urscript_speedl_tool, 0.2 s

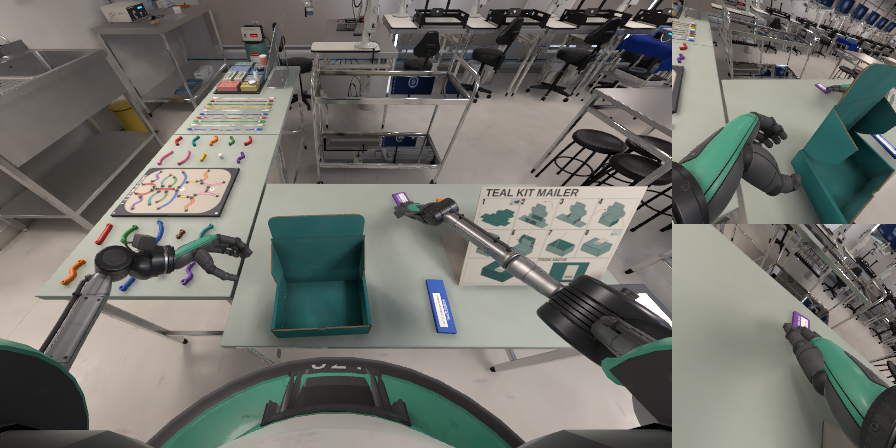R 259 634 490, -1 100 -3, 0 3 100, 29, tips 56 104 75, 27 143 97, 4 153 102, -18 145 98, -40 123 85. L -235 489 267, 74 64 -18, -16 -9 -98, 57, tips 15 -10 124, 20 -83 125, 4 -83 125, -12 -83 122, -28 -85 109. Base. Head 0 50. Camera 1428, 0 78 63, 100 0 0

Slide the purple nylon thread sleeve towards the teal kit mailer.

speedl(in_tool([0.002, 0.004, 0.047, 0.00, 0.00, 0.00]), a=5) # right
rq_move(177) # right
set_thumb([0.000, 0.000, 0.000]) # right
set_index([0.000, 0.000, 0.000]) # right
set_middle([0.000, 0.000, 0.000]) # right
set_ring([0.000, 0.000, 0.000]) # right
set_little([0.000, 0.000, 0.000]) # right
speedl(in_tool([0.000, 0.000, 0.000, 0.00, 0.00, 0.00]), a=5) # left
rq_move(103) # left
set_thumb([0.000, 0.000, 0.000]) # left
set_index([0.000, 0.000, 0.000]) # left
set_middle([0.000, 0.000, 0.000]) # left
set_ring([0.000, 0.000, 0.000]) # left
set_little([0.000, 0.000, 0.000]) # left
set_base([0.000, 0.000, 0.00])
set_head([0.00, 0.00])
